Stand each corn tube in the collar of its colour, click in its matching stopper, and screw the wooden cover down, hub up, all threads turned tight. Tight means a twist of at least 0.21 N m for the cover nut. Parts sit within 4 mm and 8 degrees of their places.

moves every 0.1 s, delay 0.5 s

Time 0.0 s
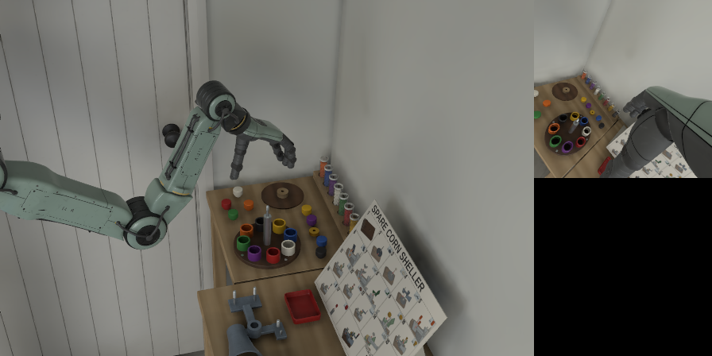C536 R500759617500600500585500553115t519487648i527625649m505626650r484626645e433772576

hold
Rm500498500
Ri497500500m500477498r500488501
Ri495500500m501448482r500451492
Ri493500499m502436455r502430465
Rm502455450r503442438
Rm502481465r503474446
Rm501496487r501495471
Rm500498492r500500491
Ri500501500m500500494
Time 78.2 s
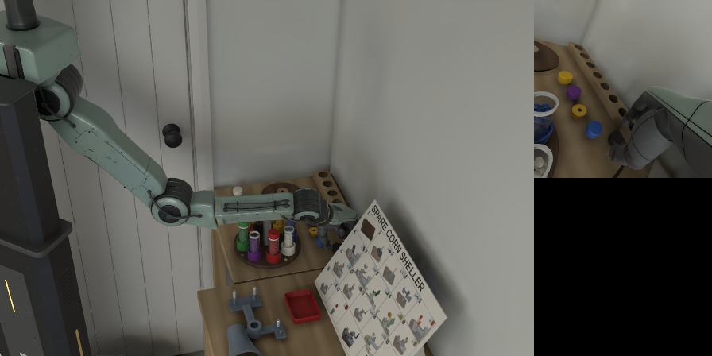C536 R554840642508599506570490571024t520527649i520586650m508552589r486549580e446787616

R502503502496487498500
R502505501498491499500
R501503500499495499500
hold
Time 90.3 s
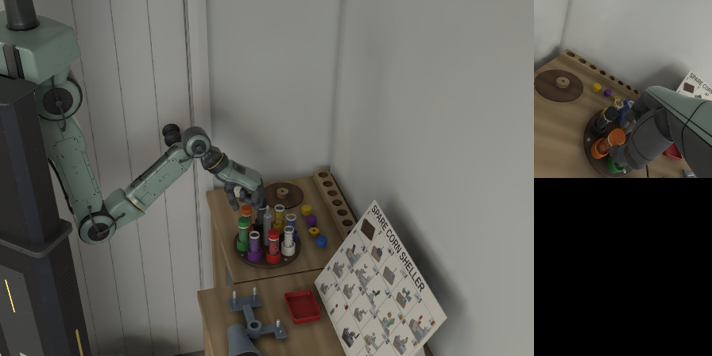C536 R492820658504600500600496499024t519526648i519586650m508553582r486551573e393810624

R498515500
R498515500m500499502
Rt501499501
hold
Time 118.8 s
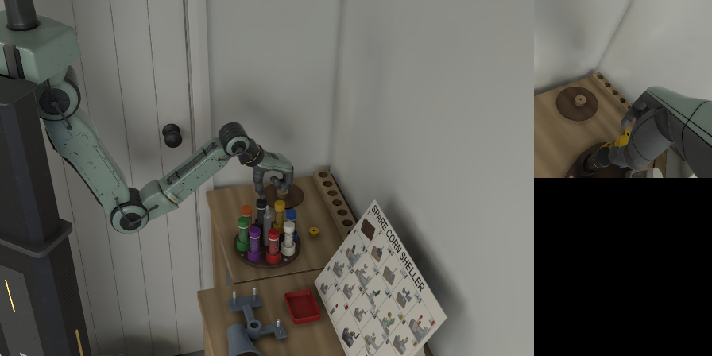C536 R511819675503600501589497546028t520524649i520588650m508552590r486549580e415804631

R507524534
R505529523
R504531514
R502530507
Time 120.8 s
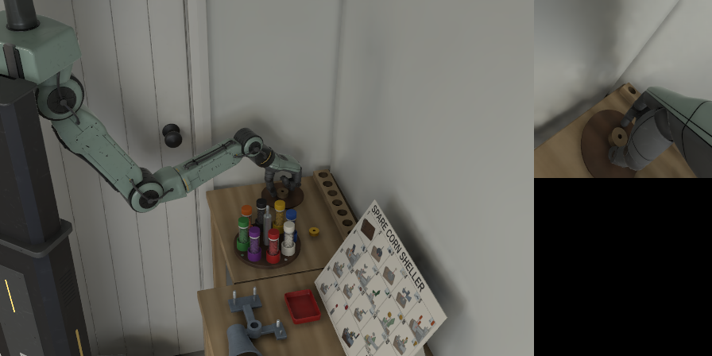C536 R519847709503600502589496546028t520524649i520588650m508552590r486549580e420799644

Rt500505500i501494500
Rt500505500i500494500
Rt500505500i500494500
Rt500501499i500498499
Rt501507498i502492498m500500498r500500499
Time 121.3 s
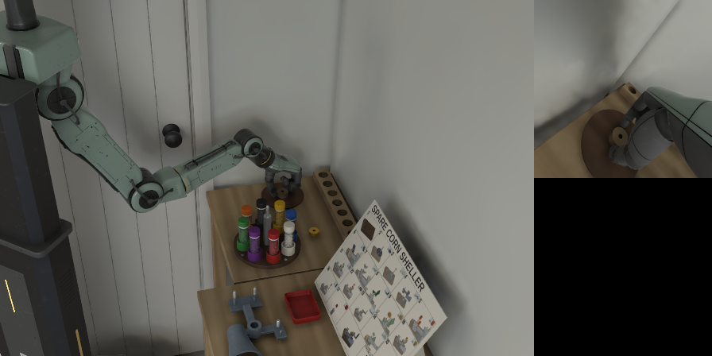C536 R519847709503600502589496546021t519528649i520584650m508552589r486549580e420799644

Rt501514496i502486496m500500496r500500496
Rt502519495i503482495
R500497499i502483495m500500496r500500496
R500484498i502482495m500500496r500500497
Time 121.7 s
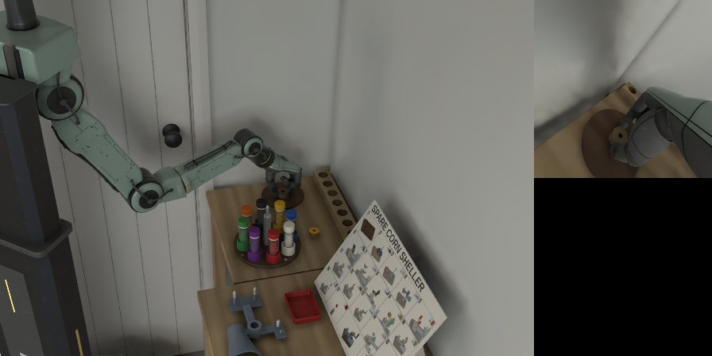C536 R519847709503600502589496546017t519530649i520580651m508552589r486549580e420799644

R499468497t501517496m500500496r500500497
R498457490m500500496r500501497
R496453482
R494456472499502501500i503483495m500500496r500501497
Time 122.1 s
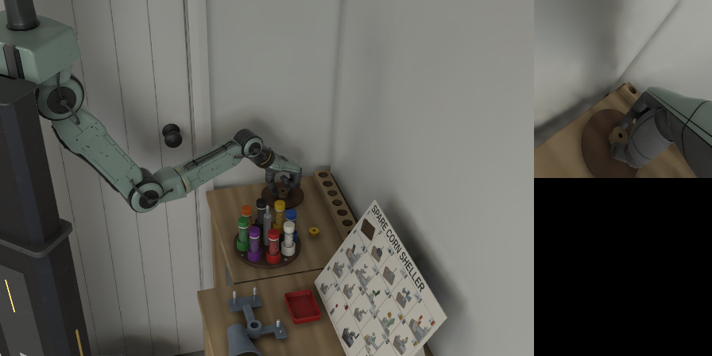C536 R519847709503600502589496546015t520532648i521579650m508552585r486549576e420799644

R493462463499504501500
R491469456500504500500m500501497r500501497
R490475452500503500500
R490479450499503501500
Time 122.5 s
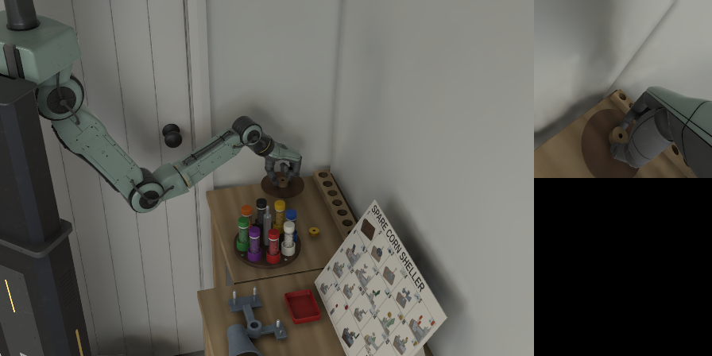C536 R517827703504600502589496545015t520531648i520578650m508553580r486550572e421799643

R490480450499504501500
R490480450499503501500
R490480450499503501500r500501499
R490483450499504501500
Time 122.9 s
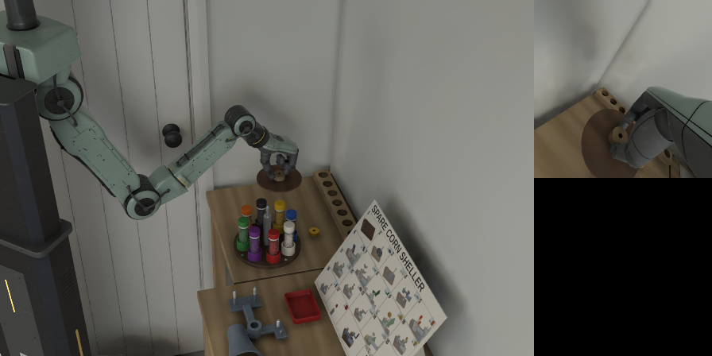C536 R514816687504600502591495541016t520532648i521578650m508553577r486551568e418802636

R491488453499504501500
R494504468
R497518483
R499515493
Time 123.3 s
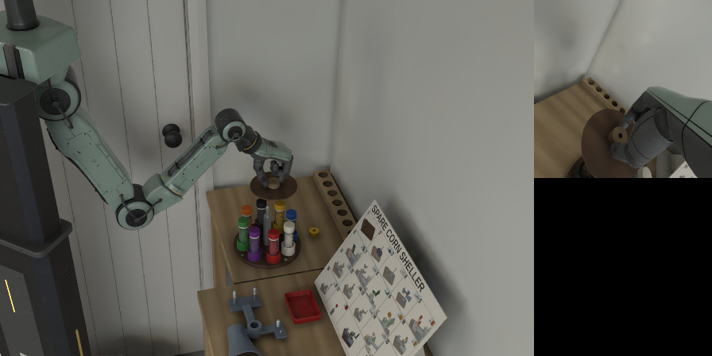C536 R509806662504600502593495535016t520532648i521578650m508554576r486551568e416804629

hold
hold
hold
R499503500
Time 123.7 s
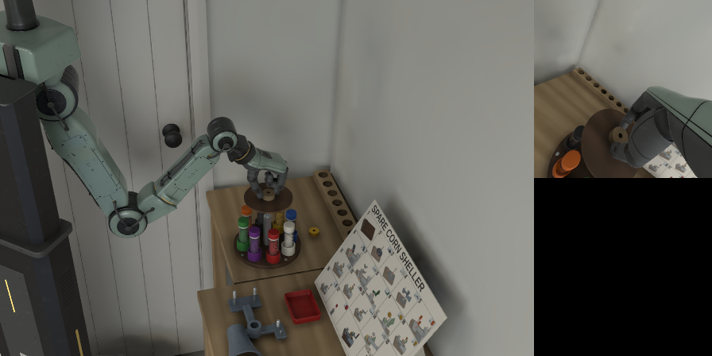C536 R507807650504600502594496533016t519532648i521578650m508554576r486552567e412806624

R499506500
R500506500
R500505500
hold
R500501500
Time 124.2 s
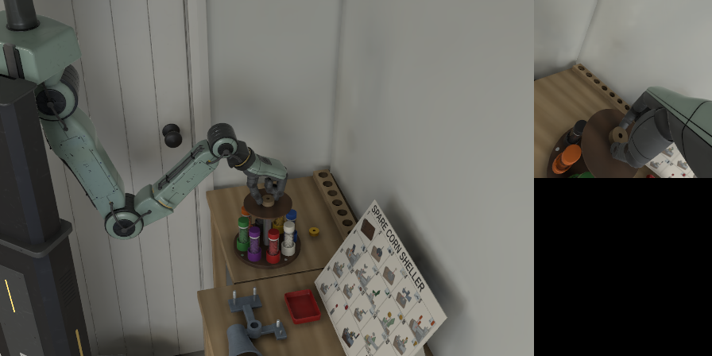C536 R507809649503600501594496533016t519532648i521578650m508554576r486552567e411806623

hold
hold
R500507500t501513497i501487496
R500515500t500504499i500496499
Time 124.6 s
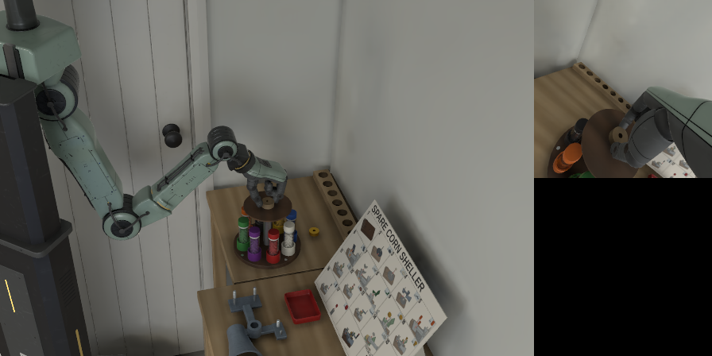C536 R506812649503600501594497533016t519532648i521578650m508554576r486552567e410806623

R499517500t500499500i500501500
R499515500
R500509500t500499500
Ri500501500
Rt500497500i500503500
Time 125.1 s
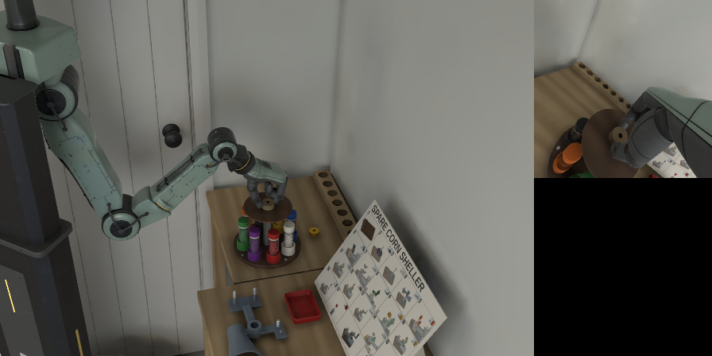C536 R507814649503600501594497533016t520531648i520579650m508554576r486552567e408807623

Rt500493500i499508500m500499504r500499503
Rm500500507r500499506
R501494502t500497500m500500507r500499506
R503481507501500500500m500500507r500499507
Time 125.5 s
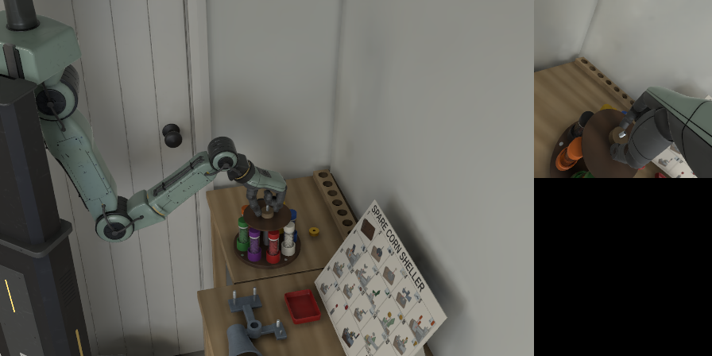C536 R506819649503600501594497533019t519529648i520580650m508554576r486552567e405808622

R509478517502500501500t500501500m500499506r500499506
R520490531502500502500r500498505
R533502534503500503500t500504500i500497500m500500503
R545506521504500503500i500495499m500500501
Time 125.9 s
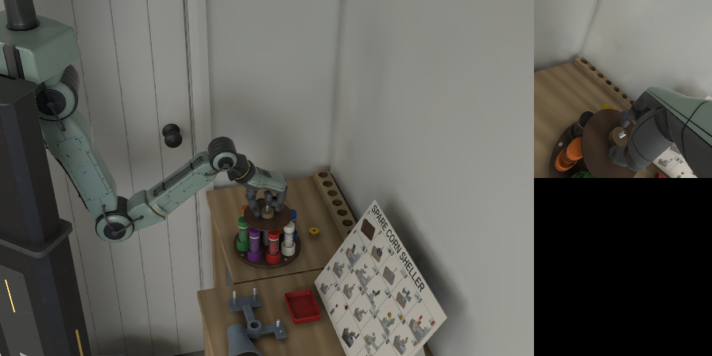C536 R506819649503600501594497533028t519523648i520588650m508553582r486551572e406807623

R550509507505500502500t500500501i500498500
R549516499505500502500t501500500i500499500
R541524496504500502500t501507499i501493499m500500499r500500499
R529529497t500501500i500499500m500500501r500500501
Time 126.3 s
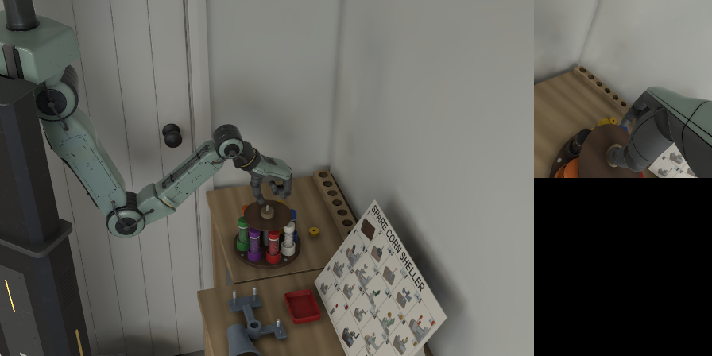C536 R513813660501600504594498533028t519524648i519588650m508552588r486549579e418803627

R518533499r500500501
R510536499501501498500
R504537498
R501534498
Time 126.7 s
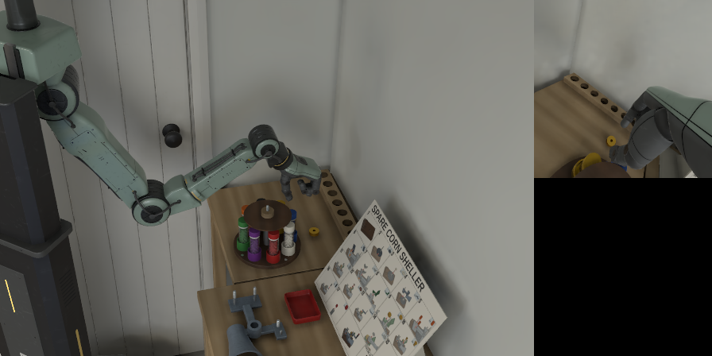C536 R534819663496599510594501533024t520526649i520586650m508552589r486548579e433796628

R500526499
R500513499
hold
hold
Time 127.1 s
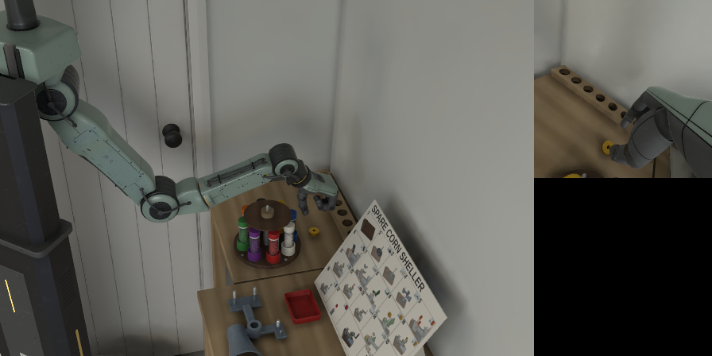C536 R541834663495599512594501533022t520527649i520585650m508552590r486548580e434796628

R499500500
R499503500
R499509500
R500514500
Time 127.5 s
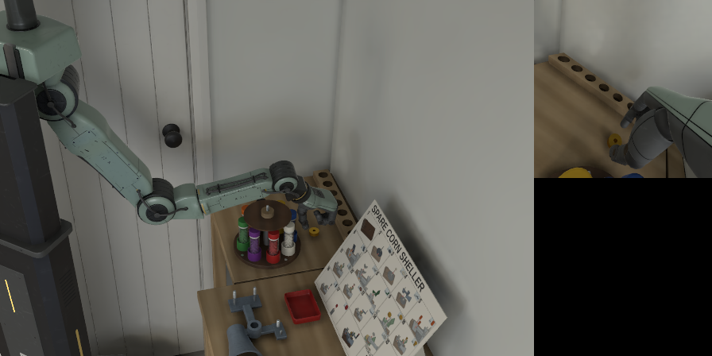C536 R542842663496599512595500532023t520527649i520585650m508552590r486548580e433796627

R500514500
R500511500
hold
hold
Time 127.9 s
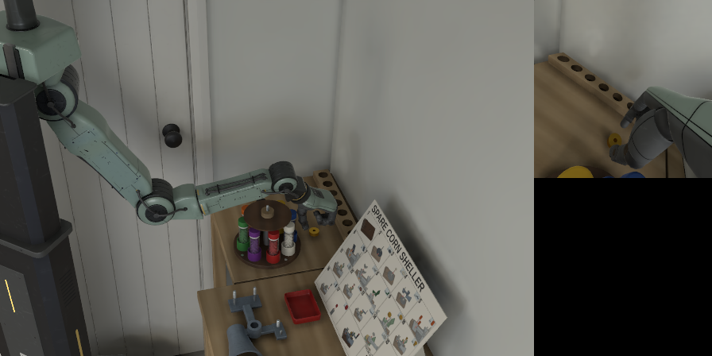C536 R541844663496599512595500532023t520527649i520585650m508552590r486548580e432797627

Rt500502500i500499500
Rt500506500i501495500
hold
Rt500505500i501495500
